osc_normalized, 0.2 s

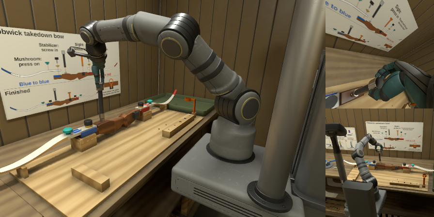R 584 71 250, 0 1 -100, 62 -79 -1, 31, tips 14 17 105, 21 60 106, 6 61 105. Base. Camera -30 577 388, 50 -82 -29, -85 -53 3

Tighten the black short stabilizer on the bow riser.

[-0.007, 0.002, -0.005, 0.002, 0.008, 0.635, 0.19, 0.000, 0.000, 0.000, -0.006, 0.000, 0.000, 0.000, -0.008, 0.005, 0.000, 0.000, 0.000]
